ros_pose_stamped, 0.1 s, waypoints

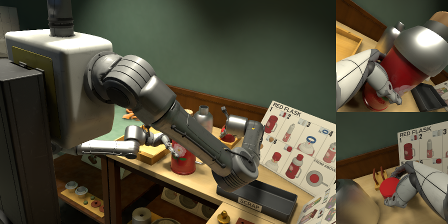R 740 -184 147, 27 68 -69, 93 -37 0, 59, tips 12 12 134, 26 86 135, 7 88 135, -11 46 60. L 549 -74 101, 19 -92 -35, -98 -20 0, 104, tips 9 11 132, 25 -111 134, 7 -110 135, -11 -110 131. Base. Camera -387 -760 752, 71 59 -38, 65 -76 3
right_pose: {position: {x: 0.7405, y: -0.1844, z: 0.1472}, orientation: {x: -0.761, y: -0.514, z: -0.327, w: 0.224}}
right_gripper: {position: 0.0593}
right_thumb: {thumb_x: 0.0122, thumb_y: 0.0116, thumb_z: 0.1339}
right_index: {index_x: 0.0260, index_y: 0.0863, index_z: 0.1354}
right_middle: {middle_x: 0.0068, middle_y: 0.0880, middle_z: 0.1355}
right_ring: {ring_x: -0.0108, ring_y: 0.0463, ring_z: 0.0599}
left_pose: {position: {x: 0.5489, y: -0.0736, z: 0.1013}, orientation: {x: 0.636, y: -0.518, z: 0.443, w: 0.361}}
left_gripper: {position: 0.1037}
left_thumb: {thumb_x: 0.0087, thumb_y: 0.0113, thumb_z: 0.1320}
left_index: {index_x: 0.0249, index_y: -0.1108, index_z: 0.1340}
left_middle: {middle_x: 0.0070, middle_y: -0.1104, middle_z: 0.1351}
left_ring: {ring_x: -0.0109, ring_y: -0.1095, ring_z: 0.1315}
base: {forward: 0.0000, left: 0.0000, turn_left: 0.000}

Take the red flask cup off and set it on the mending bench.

right_pose: {position: {x: 0.7589, y: -0.1947, z: 0.0965}, orientation: {x: -0.748, y: -0.532, z: -0.324, w: 0.228}}
right_gripper: {position: 0.0454}
right_thumb: {thumb_x: 0.0163, thumb_y: 0.0587, thumb_z: 0.1211}
right_index: {index_x: 0.0240, index_y: 0.0615, index_z: 0.1304}
right_middle: {middle_x: 0.0055, middle_y: 0.0609, middle_z: 0.1274}
right_ring: {ring_x: -0.0107, ring_y: 0.0452, ring_z: 0.0610}
left_pose: {position: {x: 0.5495, y: -0.0731, z: 0.1006}, orientation: {x: 0.635, y: -0.515, z: 0.448, w: 0.361}}
left_gripper: {position: 0.0913}
left_thumb: {thumb_x: 0.0087, thumb_y: -0.0328, thumb_z: 0.1321}
left_index: {index_x: 0.0239, index_y: -0.0759, index_z: 0.1370}
left_middle: {middle_x: 0.0061, middle_y: -0.0911, middle_z: 0.1352}
left_ring: {ring_x: -0.0110, ring_y: -0.1002, ring_z: 0.1330}
